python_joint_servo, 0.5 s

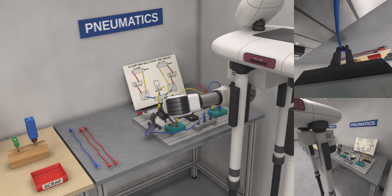R joints -93 97 111 130 138 80 -111, 609 309 38, 30 57 -77, -89 46 0, 14. Torso joints 680. Base. Camera -708 1072 892, 79 -47 -39, -53 -85 -6
arm.servo_j([-1.615, 1.694, 1.943, 2.271, 2.415, 1.401, -1.942])
arm.gripper.move(0.014)
torso.move(0.680)
base.move(0.000, 0.000, 0.000)

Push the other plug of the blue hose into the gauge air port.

arm.servo_j([-1.773, 1.819, 1.721, 2.376, 2.029, 1.296, -1.663])
arm.gripper.move(0.000)
